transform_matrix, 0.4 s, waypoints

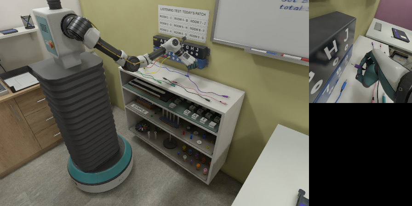R 604 -493 959, 40 0 -92, 2 -100 0, 0, tips 19 35 106, 19 56 108, 6 45 62, -10 44 55, -22 42 51. Base. Camera -459 -1155 1549, 58 57 -58, 68 -73 -3
matrix: 0.916 0.015 0.400 0.604 0.015 -1.000 0.004 -0.493 0.400 0.003 -0.917 0.959; gripper: 0.000; thumb: 0.019 0.035 0.106; index: 0.019 0.056 0.108; middle: 0.006 0.045 0.062; ring: -0.010 0.044 0.055; little: -0.022 0.042 0.051
base: 0.000 0.000 0.000

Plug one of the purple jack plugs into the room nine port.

matrix: 0.940 0.017 0.341 0.616 0.018 -1.000 0.000 -0.491 0.341 0.006 -0.940 0.955; thumb: 0.020 0.044 0.102; index: 0.020 0.048 0.104; middle: 0.006 0.046 0.062; ring: -0.010 0.043 0.055; little: -0.021 0.041 0.051
